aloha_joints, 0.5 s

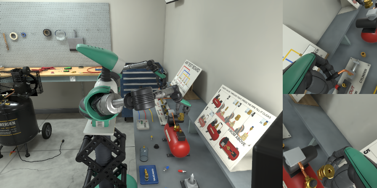R joints 126 43 -118 109 -95 49 -134, 512 -81 255, -1 0 -100, 91 42 -1, 29, tips 15 24 124, 23 68 126, 6 68 125, -10 43 56, -22 41 51. L joints 85 91 -64 113 101 -68 -7, 443 350 302, 1 0 -100, -87 50 -1, 8, tips 16 -35 124, 24 -58 125, 6 -58 125, -10 -43 56, -22 -42 51. Torso joints 299. Base. Camera 184 -1119 818, 6 93 -37, 100 -6 0
[1.479, 1.580, -1.123, 1.972, 1.756, -1.184, -0.125, 0.08, 0.016, -0.035, 0.124, 0.024, -0.058, 0.125, 0.006, -0.058, 0.125, -0.010, -0.043, 0.056, -0.022, -0.042, 0.051, 2.197, 0.744, -2.065, 1.909, -1.662, 0.857, -2.344, 0.30, 0.015, 0.024, 0.124, 0.023, 0.068, 0.126, 0.006, 0.068, 0.125, -0.010, 0.043, 0.056, -0.022, 0.041, 0.051, 0.299, 0.000, 0.000, 0.000]

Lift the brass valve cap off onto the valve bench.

[1.479, 1.582, -1.124, 1.972, 1.757, -1.183, -0.126, 0.00, 0.017, -0.047, 0.119, 0.023, -0.051, 0.123, 0.005, -0.052, 0.123, -0.010, -0.043, 0.056, -0.022, -0.042, 0.051, 2.086, 0.432, -2.038, 1.455, -1.603, 0.883, -2.303, 0.15, 0.017, 0.045, 0.118, 0.022, 0.055, 0.122, 0.006, 0.059, 0.122, -0.010, 0.043, 0.056, -0.021, 0.041, 0.051, 0.299, 0.000, 0.000, 0.000]
